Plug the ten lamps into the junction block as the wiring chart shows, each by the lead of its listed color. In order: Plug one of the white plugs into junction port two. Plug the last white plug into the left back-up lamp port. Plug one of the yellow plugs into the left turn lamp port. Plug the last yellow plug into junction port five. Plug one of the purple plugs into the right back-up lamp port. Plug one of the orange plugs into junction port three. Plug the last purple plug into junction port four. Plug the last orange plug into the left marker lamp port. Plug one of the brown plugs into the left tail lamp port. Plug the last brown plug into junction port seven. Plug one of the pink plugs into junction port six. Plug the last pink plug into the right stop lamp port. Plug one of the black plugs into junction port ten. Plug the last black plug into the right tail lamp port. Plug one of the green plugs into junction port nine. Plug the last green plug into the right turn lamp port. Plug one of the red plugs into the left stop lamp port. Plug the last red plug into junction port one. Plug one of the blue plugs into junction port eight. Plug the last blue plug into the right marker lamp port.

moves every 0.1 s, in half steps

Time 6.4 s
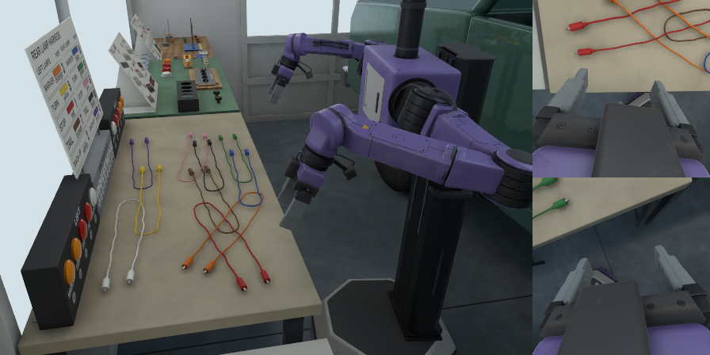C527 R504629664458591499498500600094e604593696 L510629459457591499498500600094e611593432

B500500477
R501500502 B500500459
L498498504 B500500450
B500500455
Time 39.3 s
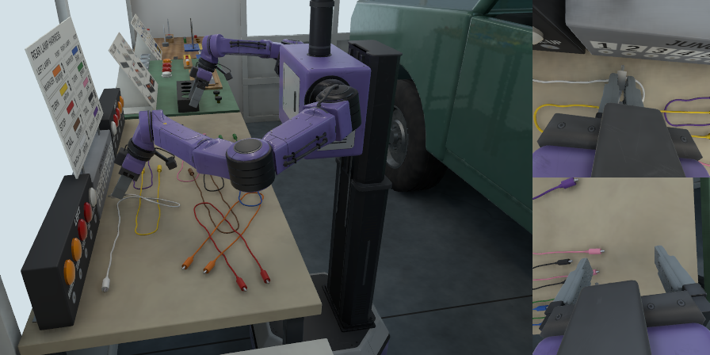C527 R431629653458591492482500598094e524592701 L401646510449586494488500599013e492598457

L482506513499484498500
L485504509
hold
hold
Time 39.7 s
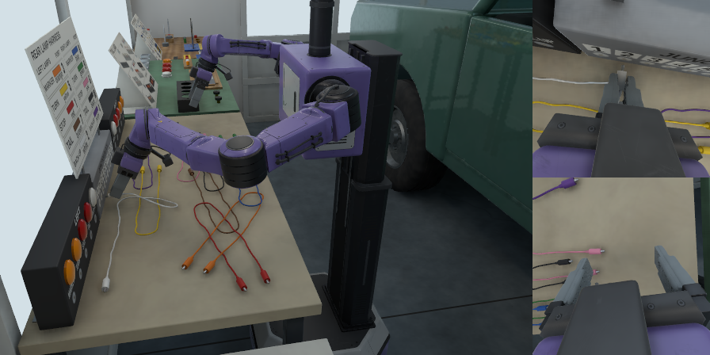C527 R431629653458591492482500598094e524593701 L399647512451586490481501598013e488598461

hold
L493500497
L486502497
L482502497
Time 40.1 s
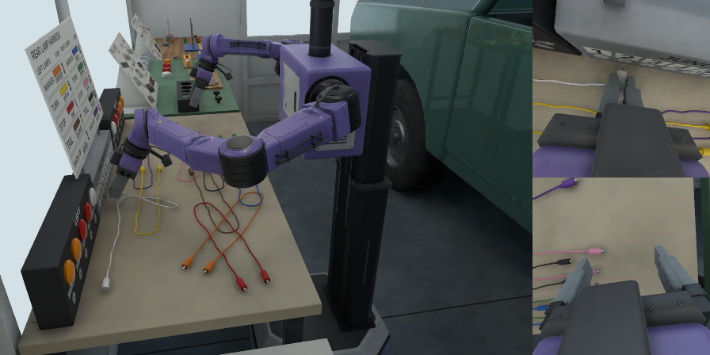C527 R431629653458591492482500598094e524593701 L398647511451586490481501598013e488598461

L482500497
L482498497
L479498496501500502500
hold
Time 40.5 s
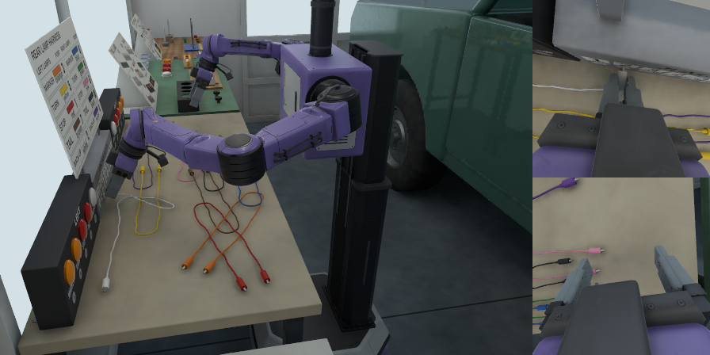C527 R431628653458591492482500598094e524593701 L396647511451587490481501598013e487598463

hold
hold
hold
L481502495
L473502493
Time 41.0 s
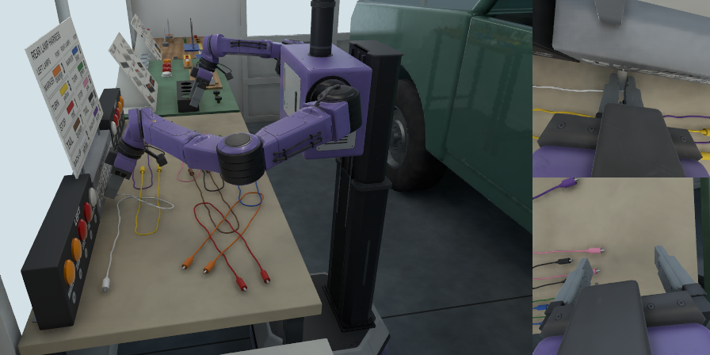C527 R431628653458591492482500598094e524593701 L395647511451587490481500598013e486598463

hold
L478502495
hold
hold
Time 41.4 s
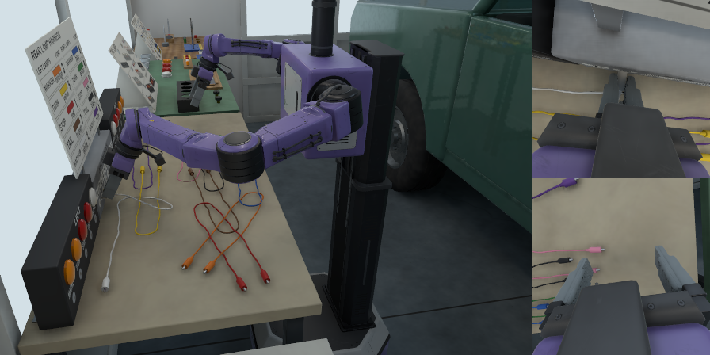C527 R432628653458590492482500598094e524593701 L394647511453588491481500598013e486598464

hold
L491502496e506506494
L502502499e510508489
L504502500
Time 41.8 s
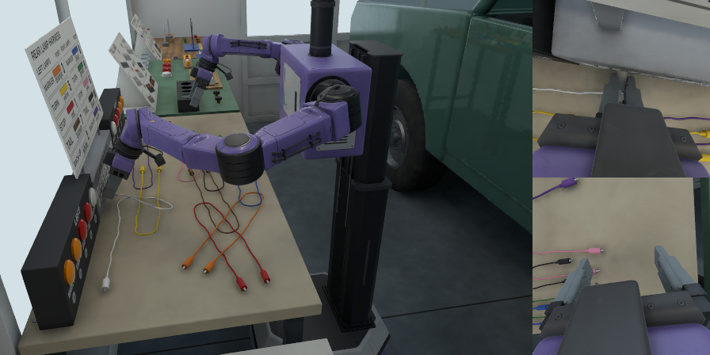C527 R431629653458591492482500598094e524593701 L394647511452587490481500598013e486598464

L503502501499500503511
hold
hold
hold
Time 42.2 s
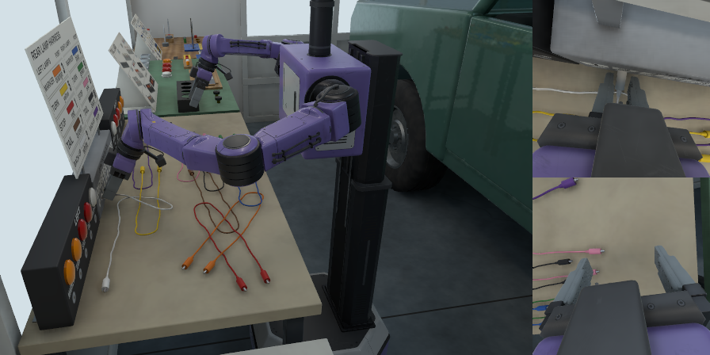C527 R431629653458591492482500598094e524592701 L395647511451587490481500598024e486599463

hold
hold
hold
L512484500
L525468499500498500500
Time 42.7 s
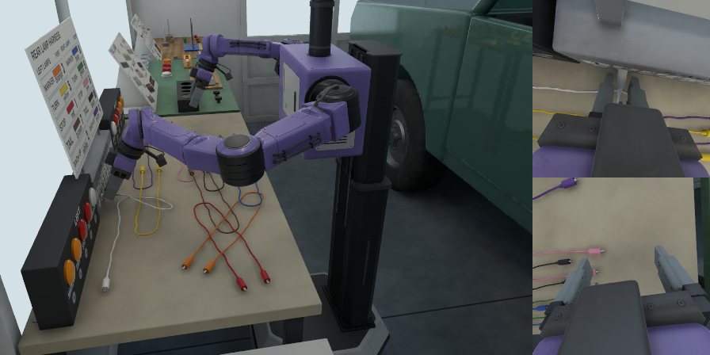C527 R431629653458591492482500598094e524592701 L395646511451587490481500598024e487598463

L542456489501490502500
L554456470501480502500
L557464447501468502500e539484456
L554474427502460503507e541490456
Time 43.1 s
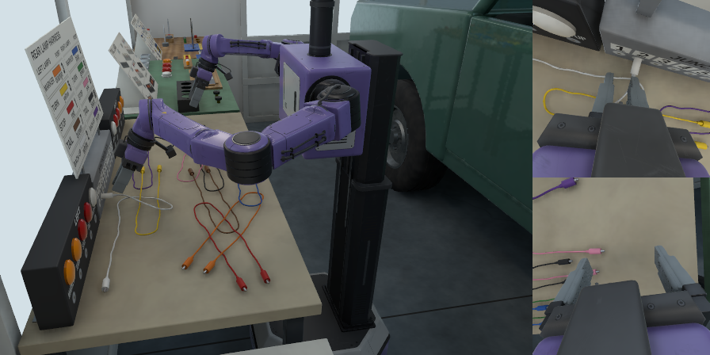C527 R431629653458591492482500598094e524592701 L404639505451586485469499595024e491594457

L548486413502456503500
L543492404502454503500
L536496401501452502500
L531498400501452502500e536492471
